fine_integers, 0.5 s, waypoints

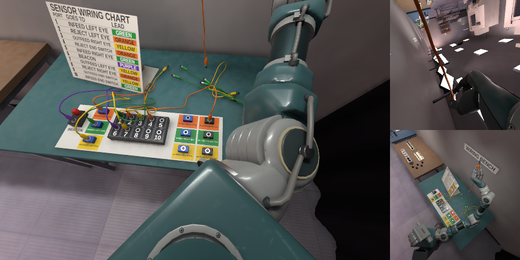R 513 -415 790, 79 -8 60, 14 99 -6, 3, tips 13 34 124, 16 58 125, 6 45 63, -10 43 56, -22 42 51. Base. Head -44 64. Camera 97 -49 520, 31 -30 -90, -70 -72 0
51340,-41510,78994,71,9238,-1614,279,1339,3401,12422,1576,5829,12540,626,4529,6251,-988,4342,5586,-2169,4152,5108,0,0,0,-7698,11145

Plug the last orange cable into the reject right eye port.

53775,-35441,77669,-195,9375,-1684,0,1494,4709,12026,1776,4644,12149,616,4530,6323,-999,4364,5548,-2125,4133,5171,-3,6,0,-7687,11143
